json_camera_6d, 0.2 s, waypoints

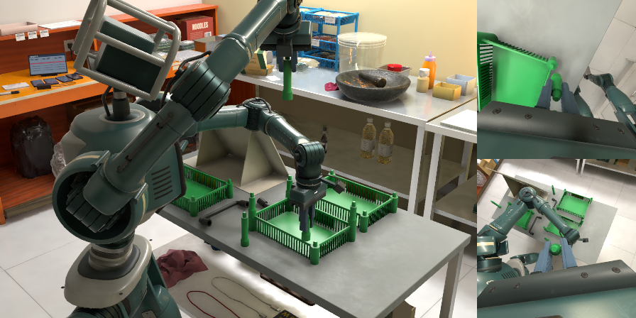R 114 -216 1258, 12 53 84, 99 4 -16, 18. L 185 179 1476, 1 92 39, -64 31 -70, 18. Base. Camera 1726, -1 -92 -40
{"right": {"position": [0.114, -0.216, 1.258], "rotation": [0.118, -0.848, 0.517, 0.986, 0.038, -0.163], "gripper": 0.018}, "left": {"position": [0.185, 0.179, 1.476], "rotation": [0.766, 0.247, -0.594, -0.643, 0.307, -0.702], "gripper": 0.018}, "base": [0.000, 0.000, 0.000]}

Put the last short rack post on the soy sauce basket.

{"right": {"position": [0.114, -0.216, 1.258], "rotation": [0.118, -0.848, 0.517, 0.986, 0.038, -0.163], "gripper": 0.000}, "left": {"position": [0.207, 0.173, 1.471], "rotation": [0.766, 0.242, -0.596, -0.643, 0.306, -0.702], "gripper": 0.000}, "base": [0.000, 0.000, 0.000]}
